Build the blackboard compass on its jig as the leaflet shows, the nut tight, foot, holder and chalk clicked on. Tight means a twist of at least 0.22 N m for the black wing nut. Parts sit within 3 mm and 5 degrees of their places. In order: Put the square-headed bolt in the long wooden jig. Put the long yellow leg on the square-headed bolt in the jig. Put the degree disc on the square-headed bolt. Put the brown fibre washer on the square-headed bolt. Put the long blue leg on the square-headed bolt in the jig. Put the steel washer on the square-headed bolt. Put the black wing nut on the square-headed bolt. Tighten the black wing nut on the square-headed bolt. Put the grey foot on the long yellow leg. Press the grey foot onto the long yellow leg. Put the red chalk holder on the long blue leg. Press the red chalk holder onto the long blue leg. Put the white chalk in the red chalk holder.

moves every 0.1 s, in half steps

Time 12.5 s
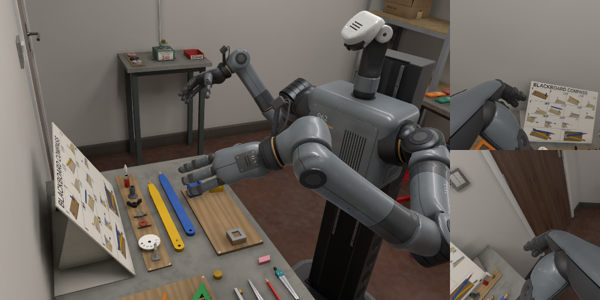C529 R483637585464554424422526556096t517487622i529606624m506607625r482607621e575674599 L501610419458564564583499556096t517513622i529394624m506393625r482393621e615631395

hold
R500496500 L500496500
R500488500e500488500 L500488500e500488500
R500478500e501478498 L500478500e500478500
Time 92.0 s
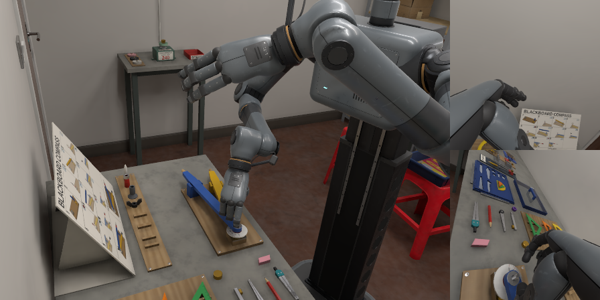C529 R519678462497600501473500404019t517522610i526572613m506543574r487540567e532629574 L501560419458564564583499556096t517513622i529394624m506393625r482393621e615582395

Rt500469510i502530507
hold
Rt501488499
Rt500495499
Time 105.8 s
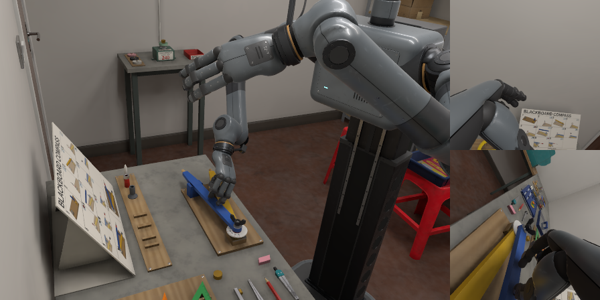C529 R504680488458587474537490407013t515525623i525566624m506544574r487541566e522598599 L502560419457564564583499556096t517513622i529394624m506393625r482393621e615582395

hold
Ri500502501
Rt503501501
R499514502
Ri500503501
Rt504501500
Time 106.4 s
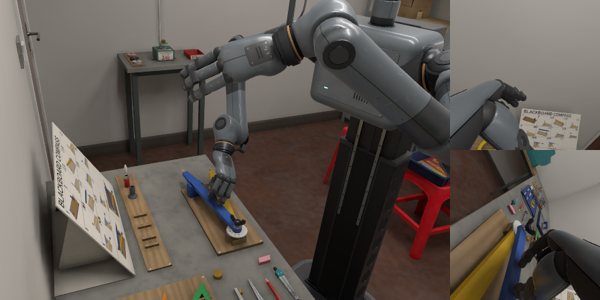C529 R504680488458587474537490407013t515525624i525566625m506544574r487541566e522598599 L502560419457564564583499556096t517513622i529394624m506393625r482393621e615582395

Lm500507500r500502500
Ri500503501 Lm500533495r502520501
Rt504501500i500504501 Lm500555474r504551488
Rt505501500 Li500501500m500551458r505562459
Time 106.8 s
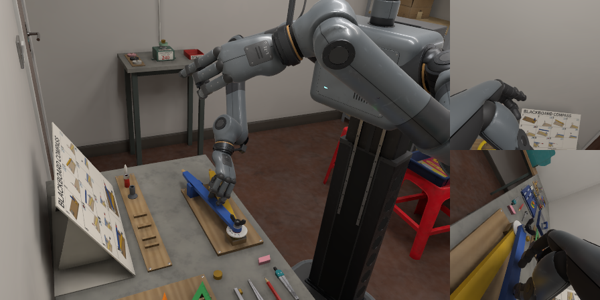C529 R504680488458587474537490408013t515525624i525566625m506544574r487541566e522598599 L502560419458564564583499556079t517513622i529394624m506439610r485431616e615582395

Lm500529461r503543450
hold
Rt505501500i500505501 Lm500503492r500502485
R499516502 Lm500500494r500501494
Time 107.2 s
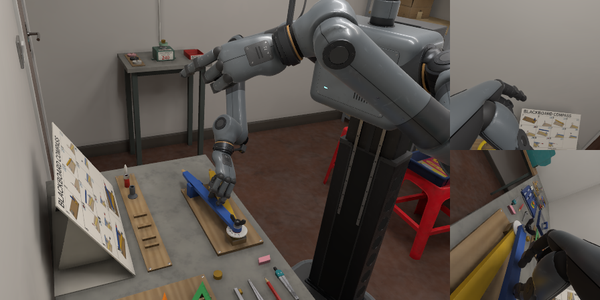C529 R504680488458587474537490408013t516525623i525566625m506544574r487541566e522598599 L502560419457564564583499556070t517513622i529395624m506457579r487460571e615582395

Rt506501500 Lt500497501i499508502r500500495
L496500499t500492502i499513502
L496498499t500489502i499514501
Ri500505501 Lt500489501i500504500
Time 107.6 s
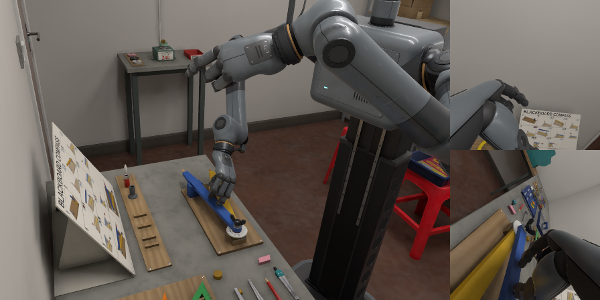C529 R504680488458587474537490408013t516526623i525566625m506544574r487541566e522598599 L502559419458564564583499556055t517504624i528409625m506456575r487460567e615581395

Lt500496500i500503500
Ri500506501 Lt500497500i500502500
Rt506500501 Lt500497500
hold
Rt507500501 Lt500501500i500499500
L495502496t500492500i499509500m500500499r500499499
Lt500499500i500501500m500501500r500499500
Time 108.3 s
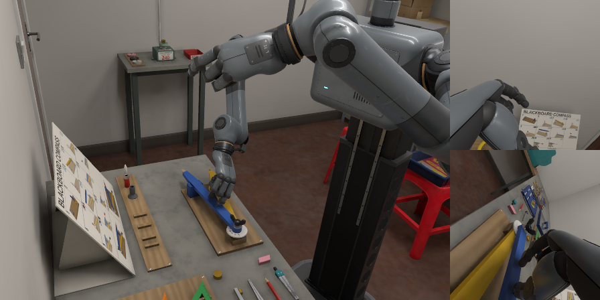C529 R504680488458587474537491408013t516526624i525568625m506544574r487541566e522598599 L502559419457564564583499556047t517498624i527412625m506456574r487460566e614581395

Lt500493500i500507500
Lt500502500i501495500m500500501r500500501
Rt507499500
Ri500503501 L497502497
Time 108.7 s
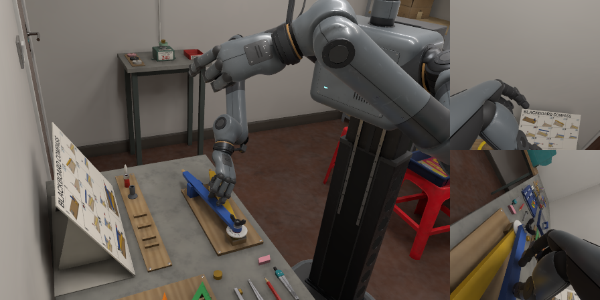C529 R504680488458587475537491408013t516526624i525568625m506544574r487541566e522597599 L501559419457564564583499556044t517495624i527412625m506456575r487459567e614581395

L496502499
L495500507506500502500
L491496518518500505500e499508502
L489492530529500507500e501514503
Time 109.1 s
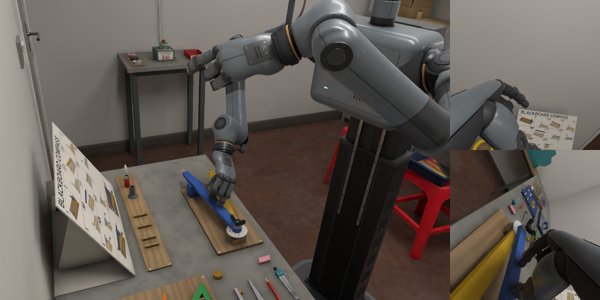C529 R504680488458587474537491408014t517526623i525568625m506544574r487541566e522598599 L501559421456559568583497556046t517496624i527411625m506456575r487459567e614582395

L487488540541500509500e500520504
Ri500503500 L488482549554502510500e502528507
L489474551567502509500e503532508
L490468548581500507500e505538510
